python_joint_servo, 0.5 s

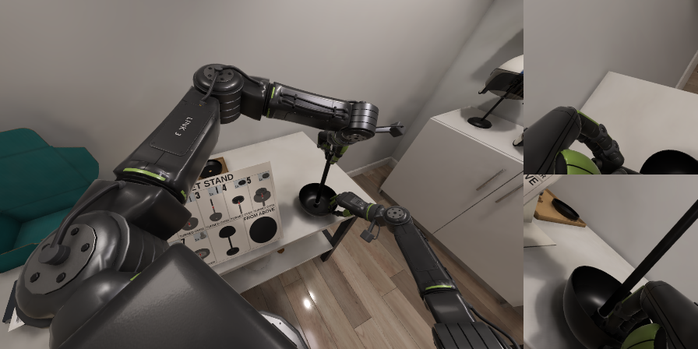R joints 48 5 -50 45 92 -47 -72, 571 68 51, 9 35 -93, 25 90 37, 0, tips 14 38 124, 22 51 124, 6 53 126, -10 43 56, -22 41 51. L joints 101 25 -106 88 63 -84 100, 587 142 268, 0 0 -100, -83 -56 0, 4, tips 18 -37 123, 23 -54 123, 6 -59 124, -10 -42 56, -22 -41 51. Torso joints 465. Base. Head 37 46. Camera 88 49 674, 55 41 -73, 60 -80 0
right.servo_j([0.829, 0.079, -0.866, 0.794, 1.614, -0.824, -1.254])
right.gripper.move(0.000)
right.move_thumb(0.014, 0.038, 0.124)
right.move_index(0.022, 0.051, 0.124)
right.move_middle(0.006, 0.053, 0.126)
right.move_ring(-0.010, 0.043, 0.056)
right.move_little(-0.022, 0.041, 0.051)
left.servo_j([1.765, 0.442, -1.849, 1.544, 1.103, -1.473, 1.752])
left.gripper.move(0.004)
left.move_thumb(0.018, -0.037, 0.123)
left.move_index(0.023, -0.054, 0.123)
left.move_middle(0.006, -0.059, 0.124)
left.move_ring(-0.010, -0.042, 0.056)
left.move_little(-0.022, -0.041, 0.051)
torso.move(0.465)
base.move(0.000, 0.000, 0.000)
head.move(0.644, 0.810)

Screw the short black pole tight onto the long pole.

right.servo_j([0.830, 0.075, -0.863, 0.781, 1.618, -0.825, -1.266])
right.move_thumb(0.016, 0.048, 0.121)
right.move_index(0.021, 0.043, 0.121)
right.move_middle(0.005, 0.048, 0.124)
right.move_ring(-0.011, 0.042, 0.056)
right.move_little(-0.021, 0.041, 0.051)
left.servo_j([1.750, 0.702, -1.836, 1.609, 1.339, -0.856, 0.629])
left.gripper.move(0.000)
left.move_thumb(0.014, -0.053, 0.116)
left.move_index(0.022, -0.049, 0.121)
left.move_middle(0.006, -0.049, 0.120)
left.move_ring(-0.011, -0.044, 0.055)
left.move_little(-0.021, -0.041, 0.051)
torso.move(0.466)
